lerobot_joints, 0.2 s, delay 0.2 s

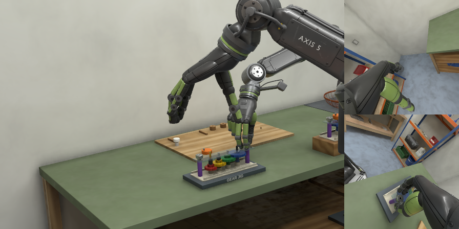R joints 99 67 -115 112 117 -46 -52, 398 -213 940, 1 0 -100, 16 99 1, 31, tips 15 24 125, 24 69 126, 7 70 125, -10 40 65, -22 40 57. L joints 60 112 -27 110 108 -82 9, 312 475 1224, 0 0 -100, -100 0 0, 96, tips 15 12 123, 21 -106 124, 4 -106 125, -13 -107 122, -28 -104 102. Torso joints 446. Base. Camera 6 1472 1517, 34 -90 -26, -94 -34 -6
{"right_j1.pos": 99.2, "right_j2.pos": 66.9, "right_j3.pos": -114.8, "right_j4.pos": 112.0, "right_j5.pos": 116.6, "right_j6.pos": -45.5, "right_j7.pos": -51.7, "right_grip.pos": 33, "right_thumb_x.pos": 14.9, "right_thumb_y.pos": 23.5, "right_thumb_z.pos": 124.6, "right_index_x.pos": 23.5, "right_index_y.pos": 69.3, "right_index_z.pos": 125.8, "right_middle_x.pos": 6.6, "right_middle_y.pos": 70.4, "right_middle_z.pos": 125.3, "right_ring_x.pos": -9.7, "right_ring_y.pos": 40.1, "right_ring_z.pos": 65.3, "right_little_x.pos": -21.7, "right_little_y.pos": 40.0, "right_little_z.pos": 56.8, "left_j1.pos": 60.3, "left_j2.pos": 111.9, "left_j3.pos": -26.8, "left_j4.pos": 109.9, "left_j5.pos": 108.4, "left_j6.pos": -81.6, "left_j7.pos": 9.2, "left_grip.pos": 100, "left_thumb_x.pos": 15.0, "left_thumb_y.pos": 12.0, "left_thumb_z.pos": 123.1, "left_index_x.pos": 21.1, "left_index_y.pos": -105.6, "left_index_z.pos": 124.2, "left_middle_x.pos": 4.0, "left_middle_y.pos": -106.2, "left_middle_z.pos": 125.3, "left_ring_x.pos": -12.6, "left_ring_y.pos": -106.9, "left_ring_z.pos": 121.5, "left_little_x.pos": -28.2, "left_little_y.pos": -104.4, "left_little_z.pos": 102.2, "t1.pos": 446.3, "forward.pos": 0.0, "left.pos": 0.0, "turn_left.pos": 0.0}

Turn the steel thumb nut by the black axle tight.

{"right_j1.pos": 96.1, "right_j2.pos": 62.7, "right_j3.pos": -110.6, "right_j4.pos": 105.7, "right_j5.pos": 123.9, "right_j6.pos": -56.1, "right_j7.pos": -69.2, "right_grip.pos": 32, "right_thumb_x.pos": 14.7, "right_thumb_y.pos": 23.9, "right_thumb_z.pos": 124.6, "right_index_x.pos": 23.5, "right_index_y.pos": 69.2, "right_index_z.pos": 125.8, "right_middle_x.pos": 6.6, "right_middle_y.pos": 70.3, "right_middle_z.pos": 125.4, "right_ring_x.pos": -9.7, "right_ring_y.pos": 40.4, "right_ring_z.pos": 65.0, "right_little_x.pos": -21.7, "right_little_y.pos": 40.0, "right_little_z.pos": 58.8, "left_j1.pos": 60.2, "left_j2.pos": 111.9, "left_j3.pos": -26.8, "left_j4.pos": 109.9, "left_j5.pos": 108.4, "left_j6.pos": -81.6, "left_j7.pos": 9.2, "left_grip.pos": 100, "left_thumb_x.pos": 15.0, "left_thumb_y.pos": 12.0, "left_thumb_z.pos": 123.1, "left_index_x.pos": 21.1, "left_index_y.pos": -105.6, "left_index_z.pos": 124.2, "left_middle_x.pos": 4.0, "left_middle_y.pos": -106.2, "left_middle_z.pos": 125.3, "left_ring_x.pos": -12.6, "left_ring_y.pos": -106.9, "left_ring_z.pos": 121.5, "left_little_x.pos": -28.2, "left_little_y.pos": -104.3, "left_little_z.pos": 102.2, "t1.pos": 446.3, "forward.pos": 0.0, "left.pos": 0.0, "turn_left.pos": 0.0}
